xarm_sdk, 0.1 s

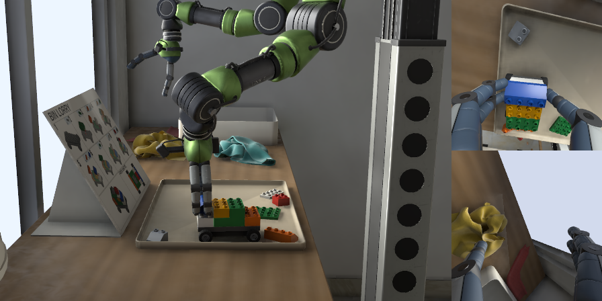R 623 -368 254, 58 -5 -81, 78 -25 57, 126, tips 0 -75 146, 12 74 147, -12 74 147. L 402 426 80, -4 1 -100, 12 -99 -2, 57, tips 0 36 145, 12 -38 147, -12 -38 147. Base. Camera 327 1616 453, 2 -98 -22, -100 -2 1
right.set_servo_cartesian([623.3, -368.2, 253.6, 144.7, -6.4, 76.6])
right.set_gripper_position(850)
right.move_thumb(0.0, -74.9, 145.6)
right.move_index(11.5, 73.7, 146.7)
right.move_middle(-11.5, 73.7, 146.7)
left.set_servo_cartesian([402.3, 426.2, 80.2, -179.0, 2.4, 6.8])
left.set_gripper_position(383)
left.move_thumb(0.0, 36.0, 144.5)
left.move_index(11.5, -37.9, 146.5)
left.move_middle(-11.5, -38.0, 146.6)
base.move(0.0, 0.0, 0.0)

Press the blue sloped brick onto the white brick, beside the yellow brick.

right.set_servo_cartesian([623.4, -368.2, 253.6, 144.7, -6.4, 76.6])
right.move_index(11.5, 73.6, 146.8)
right.move_middle(-11.5, 73.6, 146.8)
left.set_servo_cartesian([399.7, 426.0, 80.6, -179.1, 2.0, 6.3])
left.set_gripper_position(284)
left.move_thumb(0.0, 1.6, 132.8)
left.move_index(11.5, -8.0, 138.5)
left.move_middle(-11.5, -8.0, 138.7)
base.move(-0.1, 0.2, 0.0)
